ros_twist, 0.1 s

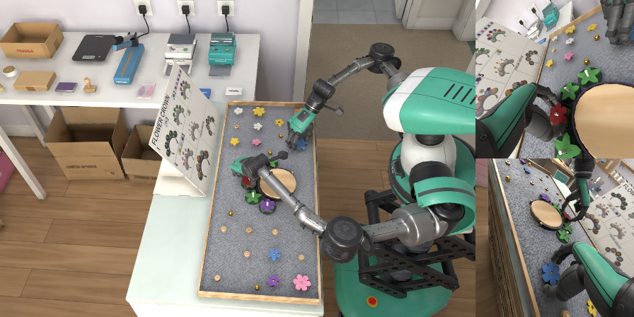R 433 -189 28, 0 1 -100, 75 66 1, 52, tips 15 13 124, 23 80 125, 7 81 125, -10 40 66, -21 39 59. L 614 -1 34, -1 0 -100, -51 86 1, 39, tips 15 -19 124, 24 -74 125, 6 -74 125, -10 -43 56, -22 -42 51. Base. Camera 515 883 1190, 10 -64 -76, -99 -9 -5

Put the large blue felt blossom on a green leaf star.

right_twist: {linear: {x: 0.000, y: 0.000, z: 0.000}, angular: {x: 0.00, y: 0.00, z: 0.00}}
right_gripper: {position: 0.045}
right_thumb: {thumb_x: -0.001, thumb_y: 0.049, thumb_z: 0.000}
right_index: {index_x: 0.000, index_y: -0.051, index_z: 0.000}
right_middle: {middle_x: 0.000, middle_y: -0.043, middle_z: 0.000}
right_ring: {ring_x: 0.000, ring_y: 0.000, ring_z: 0.000}
right_little: {little_x: 0.000, little_y: 0.000, little_z: 0.000}
left_twist: {linear: {x: 0.000, y: 0.000, z: 0.000}, angular: {x: 0.00, y: 0.00, z: 0.00}}
left_gripper: {position: 0.025}
left_thumb: {thumb_x: -0.009, thumb_y: 0.052, thumb_z: 0.007}
left_index: {index_x: 0.004, index_y: -0.014, index_z: 0.008}
left_middle: {middle_x: 0.003, middle_y: -0.024, middle_z: 0.009}
left_ring: {ring_x: 0.000, ring_y: 0.000, ring_z: 0.000}
left_little: {little_x: 0.000, little_y: 0.000, little_z: 0.000}
cmd_vel: {linear: {x: 0.000, y: 0.000}, angular: {z: 0.00}}
